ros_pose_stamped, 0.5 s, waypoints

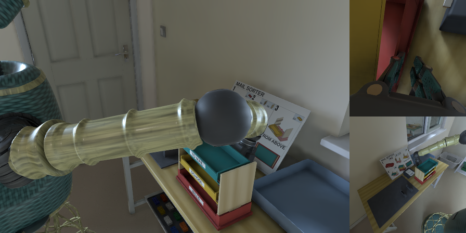R 742 -273 850, -37 0 -93, 93 0 -37, 26. Camera 186 -883 1522, 40 80 -45, 89 -46 -1
pose: {position: {x: 0.7422, y: -0.2729, z: 0.8501}, orientation: {x: -0.696, y: -0.693, z: 0.131, w: 0.133}}
gripper: {position: 0.0258}

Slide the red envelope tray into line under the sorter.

pose: {position: {x: 0.7696, y: -0.2732, z: 0.8876}, orientation: {x: -0.694, y: -0.696, z: 0.128, w: 0.130}}
gripper: {position: 0.0260}
